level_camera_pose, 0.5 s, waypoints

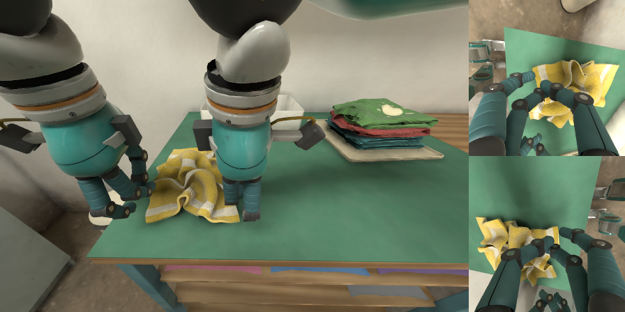R 7 191 169, 1 98 21, 4 21 -98, 0, tips 0 3 139, 12 27 146, -12 -7 142. L -150 190 174, -1 98 21, -9 -21 97, 0, tips 0 -2 139, 12 -26 147, -12 7 142. Base. Head 0 36. Camera 258, 0 58 81, 100 0 0
R502548292501598521504521402000t500500500i500500500m500500500 L463548293499598521491479597000t500500500i500500500m500500500 B500500500 E500500

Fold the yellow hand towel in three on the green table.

R501548291500598518504518402038t500467503i500499500m500534507 L463548293500598517488483598037t500531503i500501500m500466507
